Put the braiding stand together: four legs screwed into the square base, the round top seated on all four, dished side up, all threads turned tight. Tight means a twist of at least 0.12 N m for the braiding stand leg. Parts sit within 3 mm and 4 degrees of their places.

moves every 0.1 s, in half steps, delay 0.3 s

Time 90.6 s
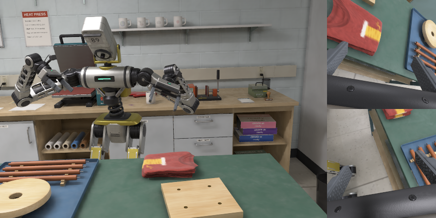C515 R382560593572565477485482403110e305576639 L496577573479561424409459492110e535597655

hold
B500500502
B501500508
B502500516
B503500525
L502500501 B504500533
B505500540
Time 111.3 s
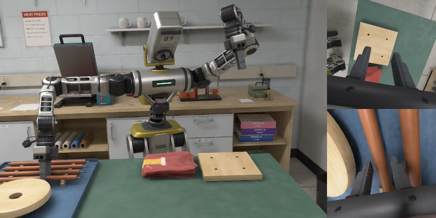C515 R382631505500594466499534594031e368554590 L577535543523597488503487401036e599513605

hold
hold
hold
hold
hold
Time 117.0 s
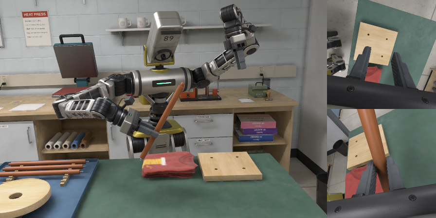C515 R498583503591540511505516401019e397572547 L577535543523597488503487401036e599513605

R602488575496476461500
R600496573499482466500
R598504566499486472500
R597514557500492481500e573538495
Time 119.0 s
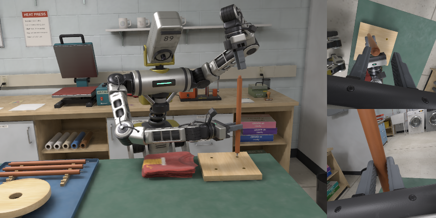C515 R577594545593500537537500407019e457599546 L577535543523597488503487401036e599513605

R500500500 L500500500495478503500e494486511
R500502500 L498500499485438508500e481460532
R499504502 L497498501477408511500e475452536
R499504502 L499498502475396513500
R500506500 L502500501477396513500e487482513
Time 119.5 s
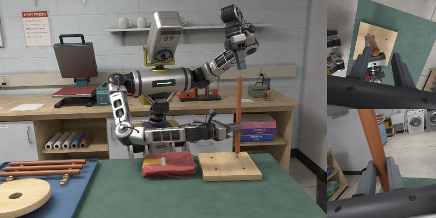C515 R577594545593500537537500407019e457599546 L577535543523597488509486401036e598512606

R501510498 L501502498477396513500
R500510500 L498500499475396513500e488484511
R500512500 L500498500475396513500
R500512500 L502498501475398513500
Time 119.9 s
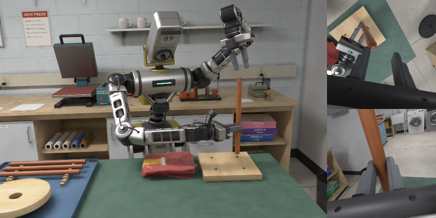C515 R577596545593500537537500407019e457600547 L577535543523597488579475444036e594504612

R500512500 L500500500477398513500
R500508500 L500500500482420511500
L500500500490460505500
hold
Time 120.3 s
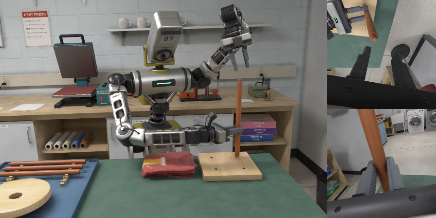C515 R577598545593500537537500407019e458601547 L577535543523597488597478510036e592502613

hold
L500500500500500500500
hold
hold
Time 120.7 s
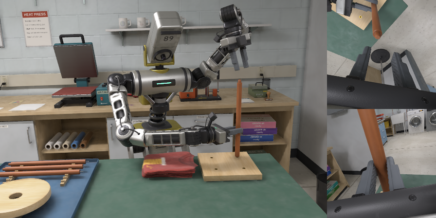C515 R577598545593500537537500407019e458601548 L577535543523597488588485546036e592502614

R500500500
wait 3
R500502500500500500519 L500510500492458510500
R502506501 L497520501487414519500
L497534503491394527500e499498502
L495544503496394530497e512512496
L495552503499394529500e520520492
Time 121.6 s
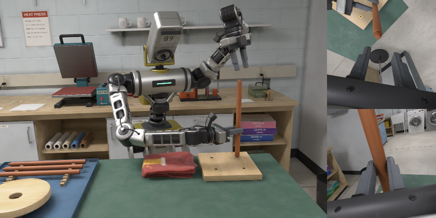C515 R577598545593500537537500407038e458602548 L577536543521597489577491564036e592502614

R498500499 L495556503503392524500e527530490
R491498497 L495554503503392518500e523526493
R482496492 L497550501501392509497e520522496
R466494487 L500538500501392504500
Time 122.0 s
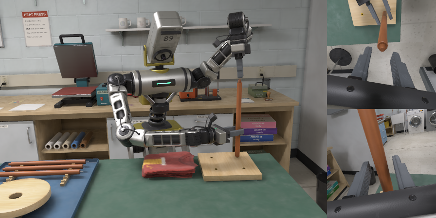C515 R577599545593500537537500407038e458602548 L576544544508600496519502598033e594504613

R452494480 L500524500499400502500
R440490476 L500510500500436500500
R435488474 L498502499500476500470
R437490475
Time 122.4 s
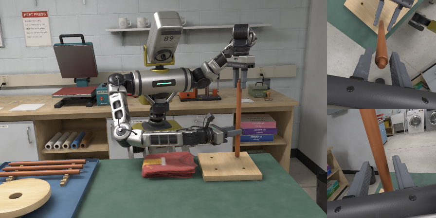C515 R573598544593500537537500407038e454602547 L575555544500600500442500582030e598508612

R446492478
R461494483
R476496490 L500500500
R489498496
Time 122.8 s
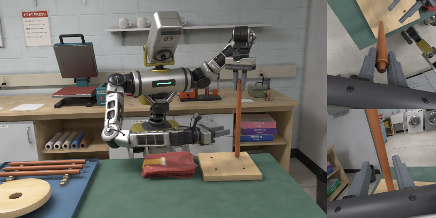C515 R559596538593500536536500407038e440601545 L575556544500600500422500562019e597507613

hold
R500500500
hold
R499500497 L500500500500508500500
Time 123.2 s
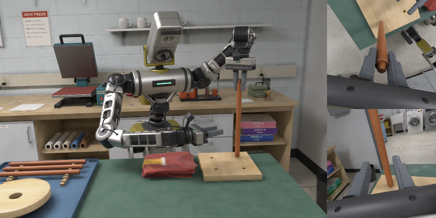C515 R554595536593500537537500407038e437601545 L575556544500600500422500562019e597507613

R490500491501502504500 L500500500500550500500
R478500478501504509500 L500502500500594500500e513516494
R456498460501508515500 L500502500500616500500
R438498444501512523500 L500502500500620500500e515520492
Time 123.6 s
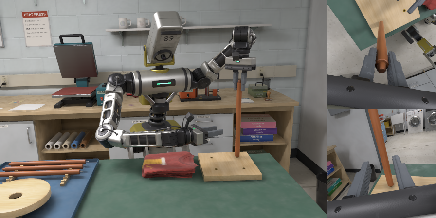C515 R554595536593500537537500407038e437601545 L575556544500600500426500567019e598508613

R421498428501516530500 L500502500500622500500
R410498420502518532500 L500502500500622500500
R403500418504518533500 L500502500500620500500e511520493
R400500421506522533500 L500502500499620502500
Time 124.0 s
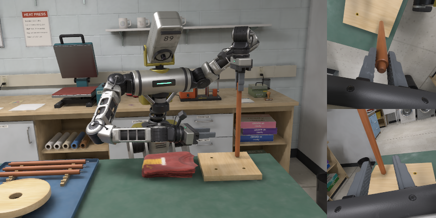C515 R543595526595513530529506405038e429595542 L575556544500600500502500600019e601512611

R398500426508526534500 L500502500499622502500
R396500432508530534500 L500502500500622500500e509518492
R392504437510534535500 L500502500500620500500
R388504442512538533500e440442522 L500502500500620500500e506516494
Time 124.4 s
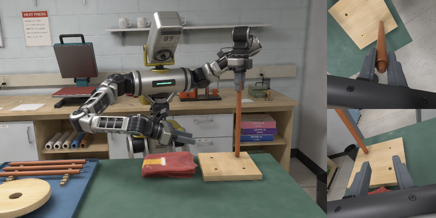C515 R522595509592535516511514402038e413582540 L575556544500600500579500561019e603516609

R388504449515540530500e445448526 L500502500500622500500
R392504456516542528500 L500502500500622500500
R396508466519544525500 L500502500500620500500
R401508476520546521500 L502502501500620500500e506514494
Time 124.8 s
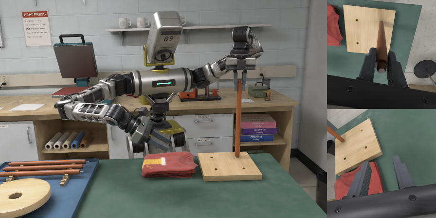C515 R498595496582556496481522404038e400569544 L575556544500600500597500476019e605520607

R404510485521546520500 L500502500500620500500
R406508490520546517500 L500504500500622500500e503508497
R408510493520548515500 L502504501500622500500e499498502
R408510497521548513500 L500504500500620500500
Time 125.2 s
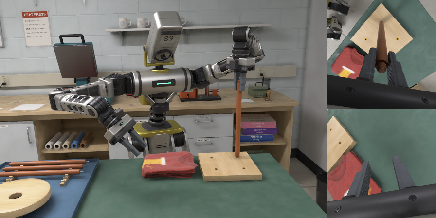C515 R473597489565573479443529423038e388560553 L575556544500600500532500405019e606524605

R413510501522548511500 L500504500500620500500e501504498
R418510507520548509500 L502504501500622500500e499496502
R420510514520550504500 L500504500500622500500
R422512521518550502500 L501504498500620500500e503510497
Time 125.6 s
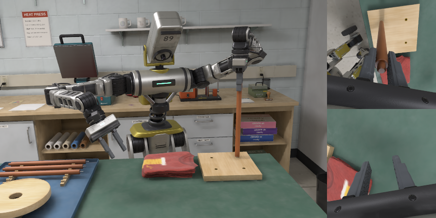C515 R454599488548582471418532453038e381558560 L575556544500600500446500416019e607525605

R425512522519550500500 L501504498500620500500
R427512524520550498500 L500504500500614500510
R427512524520550498500 L501502498500572500500
R426512526518550497500 L501500498500526500500
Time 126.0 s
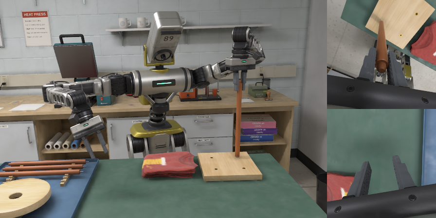C515 R439601492537587467407534486038e377557567 L575556544500600500402500479019e607526604

R427512529516550497500
R429512531514552496500
R434512535513552494500
R437514538511552491500
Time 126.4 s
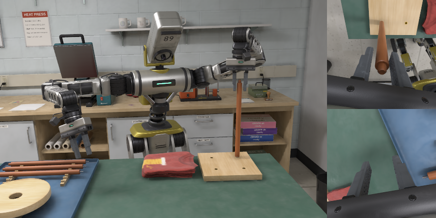C515 R421604498525591467412535531038e371557579 L575556544500600500402500522029e607528603

R438514541509552490500
R438514543508552490500e488500561
R439514543508550490500e490502562 Le500494506
R439514543506550487500
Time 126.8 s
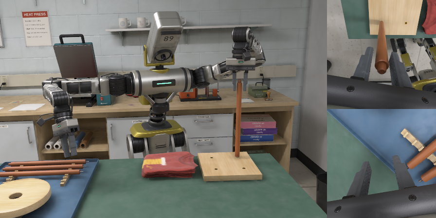C515 R407606506518593466433536565038e368555591 L575556544500600500402500522029e607528603

R439512543506552487500
R441514544508552490500
R448512538507546492500
R453512533507538492500
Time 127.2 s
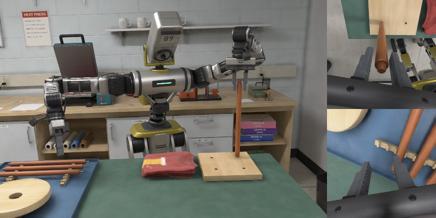C515 R393609516513593465466537586038e366555604 L575556544500600500402500522029e607527603

R467508525504528493500
R480504517501518496500e502506520
R489502507501508498500
hold
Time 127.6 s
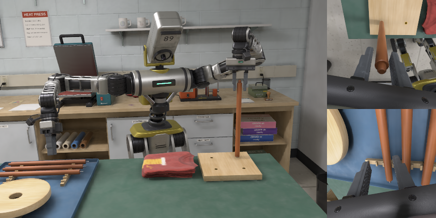C515 R384612523508594466493535594038e367554611 L575556544500600500402500522029e607527603

hold
hold
R501510496501500503493 L500500500500450500500
R501522492501502504500 L500500500500402500500e498478512
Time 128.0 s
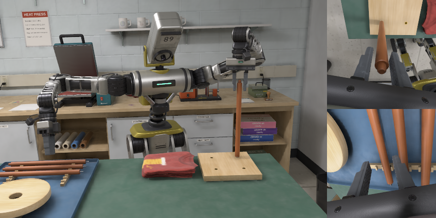C515 R382612524508594466499534594038e367555614 L575556544500600500402500522029e607528603

R500536487500502506500 L500500500500382500500e494466519
R497546484499502508500 L499500502500380500500
R498554480500502506500 L500500500500378500500e494482511
R499554479498502506500 L500500500500378500500
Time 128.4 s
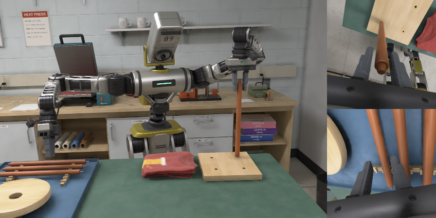C515 R382616522505594466498534594031e367554611 L575556544500600500406500465029e606524605

R499544483499502504500 L500498500500378500500e493482508
R499534489 L500500500500380500500
R501522492 L500500500500380500500e491480508
R500514494 L500500500500380500500
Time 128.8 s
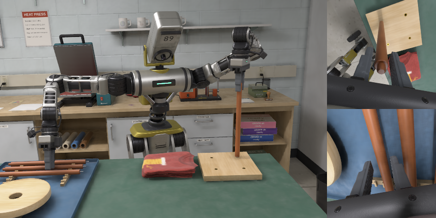C515 R382627518501594466498534594031e366554604 L575556544500600500469500405029e605520607

L500498500500378500500e489478509
R500502500500500500469 L500500500500378500500
L500500500500380500500e489478509
L500500500502380501500
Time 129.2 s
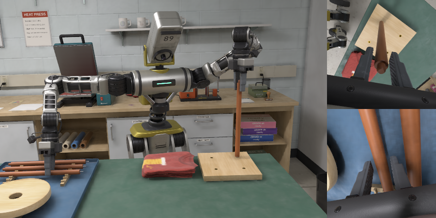C515 R382631517500594466499534594031e366554602 L575556544500600500555500416029e603516609

L500500500500380500500e487478508
R500498500 L500500500500378500500
R500492500 L499500502500378500500
R500482500e499504510 L500500500500380500500
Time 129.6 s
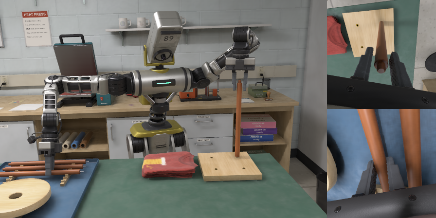C515 R382631517500594466499534594019e366554602 L575556544500600500598500480029e601513610

R500466500e500506513 L500500500500380500500e500502500
R500454500 L500498500500378500500
R500450500 L502500501500378500500e504504499
R502452501 L500500500500380500500e504504499
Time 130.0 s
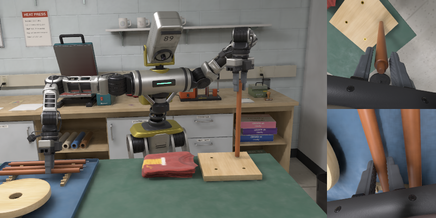C515 R382627517501594466499534594019e366555603 L575556544500600500569500572029e599509612

R500464500 L500502500500380500500
R500476500 L500502500500380500500e499500502
R498488499 L498498499500378500500
R500496500 L500500500500386500471
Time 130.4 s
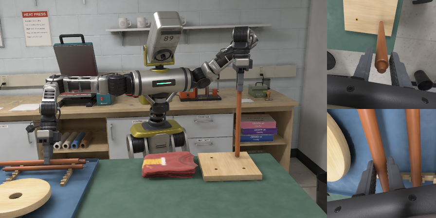C515 R382618517501594466499534594019e366554605 L575556544500600500498500600029e599510612

L500500500500428500500
hold
hold
hold
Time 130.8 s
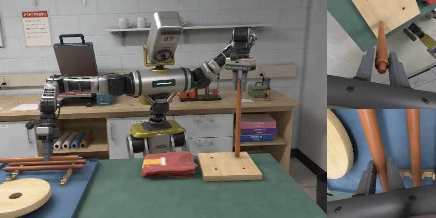C515 R382616517501594466499534594019e366555606 L575556544500600500425500566019e598508612

L500500500500500500500
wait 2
R506498496499494502500 L500500500500550500500
R514494490499486504500 L500502500500600500500
R525490481498476506500 L502502501500620500500e518524491
R535486476496466507500 L500502500500620500500
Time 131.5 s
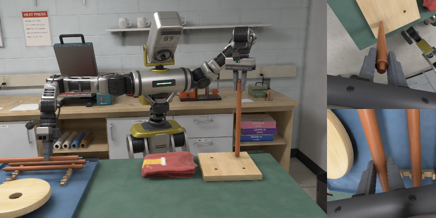C515 R382616517501594466498534594019e366555605 L575556544500600500424500565019e598509612

R546482469495456509500 L500502500500620500500e513520492
R554480465494450511500 L502502501499620502500
R557480462494448513500 L500502500499622502500
R556480464494448513500 L500502500500622500500e509520492
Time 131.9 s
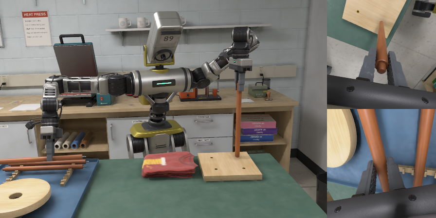C515 R388613513504593464477536591019e366555600 L575556544500600500502500600019e602514610

R556480464494448511500 L500504500500620500500
R556480466492448510500 L500504500500620500500e508516494
R559480467489448509500 L501504498500622500500
R561480469487450508500 L500504500500622500500
